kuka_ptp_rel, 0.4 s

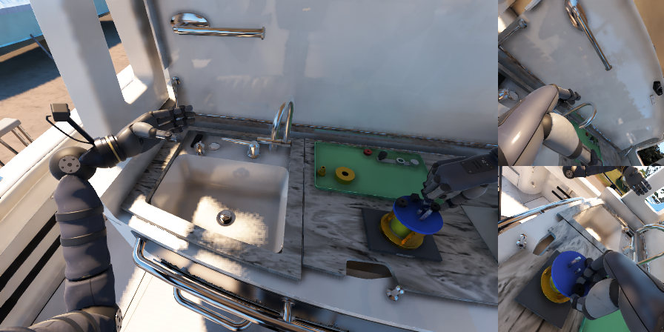R joints 100 74 -106 89 130 -77 -83, 467 -373 118, -1 0 -100, -2 100 0, 7, tips 15 31 124, 16 63 124, 7 43 71, -10 40 62, -21 39 56. L joints 15 14 21 118 80 -70 55, 520 203 256, 14 -99 7, -99 -13 7, 96, tips 15 12 123, 21 -106 124, 4 -106 125, -13 -107 122, -28 -104 102. Torso joints 730. Base. Camera 131 9 542, 69 9 -72, 12 -99 0

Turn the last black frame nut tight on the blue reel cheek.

R: PTP_REL {A1 0.76, A2 9.59, A3 0.69, A4 13.35, A5 -13.52, A6 18.25, A7 34.79}
R: GRIP(0.0)
R: SET_thumb({thumb_x 0.3, thumb_y -2.6, thumb_z 1.6})
R: SET_index({index_x -0.8, index_y 3.2, index_z 1.1})
R: SET_middle({middle_x 0.0, middle_y 0.1, middle_z -3.7})
R: SET_ring({ring_x 0.1, ring_y 0.4, ring_z -3.0})
R: SET_little({little_x -0.1, little_y 0.2, little_z -2.5})
L: PTP_REL {A1 0.12, A2 -0.03, A3 -0.17, A4 -0.18, A5 -0.14, A6 0.05, A7 -0.03}
